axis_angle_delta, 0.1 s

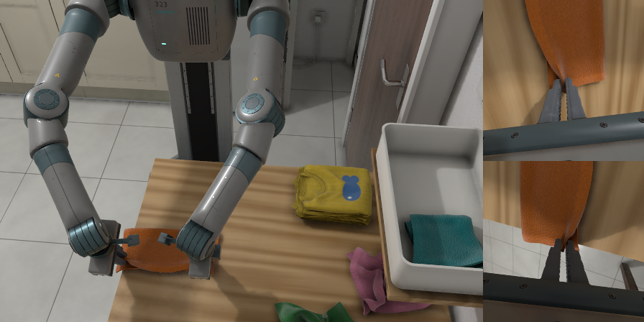R 686 -152 28, -36 3 -93, 93 -6 -36, 10. L 692 84 28, -36 2 -93, -93 6 36, 10. Base. Camera 1388 198 1184, -68 -2 -74, -2 100 -1

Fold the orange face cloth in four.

right position: 0.1 0.1 0.0; rotation: 0.42 0.91 -0.03 0.1; gripper: 2.0
left position: 0.0 0.0 0.0; gripper: 2.0
base: 0.0 0.0 0.0
